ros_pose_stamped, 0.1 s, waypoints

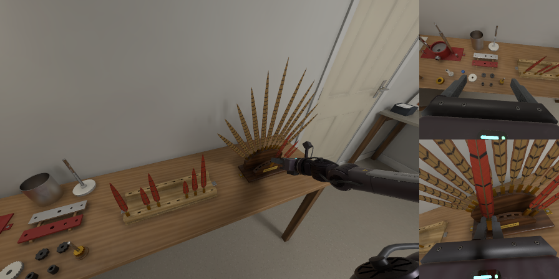R 543 -516 132, 86 14 -48, 0 -96 -29, 11. L 387 417 327, 71 0 -70, 0 -100 0, 100. Base. Head -20 35. Camera 135 -31 646, 77 -28 -58, -34 -94 0
right_pose: {position: {x: 0.5428, y: -0.5155, z: 0.1317}, orientation: {x: -0.858, y: 0.073, z: -0.493, w: 0.126}}
right_gripper: {position: 0.0111}
left_pose: {position: {x: 0.3870, y: 0.4175, z: 0.3268}, orientation: {x: 0.923, y: 0.002, z: 0.384, w: 0.001}}
left_gripper: {position: 0.1003}
base: {forward: 0.0000, left: 0.0000, turn_left: 0.000}
head: {pan: -0.348, tilt: 0.617}

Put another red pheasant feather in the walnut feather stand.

right_pose: {position: {x: 0.5504, y: -0.5856, z: 0.1347}, orientation: {x: -0.855, y: 0.084, z: -0.491, w: 0.143}}
right_gripper: {position: 0.0071}
left_pose: {position: {x: 0.3870, y: 0.4180, z: 0.3266}, orientation: {x: 0.923, y: 0.002, z: 0.384, w: 0.001}}
base: {forward: -0.0004, left: 0.0001, turn_left: -0.001}
head: {pan: -0.345, tilt: 0.617}
